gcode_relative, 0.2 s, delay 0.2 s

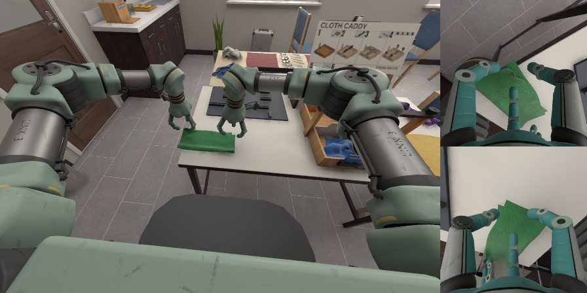R 557 -7 58, 8 0 -100, -99 14 -8, 56, tips 0 -36 147, 31 18 147, -31 18 147. L 588 211 44, 9 0 -100, 100 -4 9, 55, tips 0 35 147, 31 -18 147, -31 -18 147. Base. Head 5 52. Camera 102 8 530, 61 5 -79, 9 -100 0

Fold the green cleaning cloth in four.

T1 G91 G1 X-4.0 Y-11.5 Z8.2 A0.2 B0.7 C-5.1 S57.8
T2 G91 G1 X-8.8 Y-3.4 Z0.3 A-0.2 B-0.4 C2.8 S51.4
T2 M100 (index) -1.2 0.5 0.0
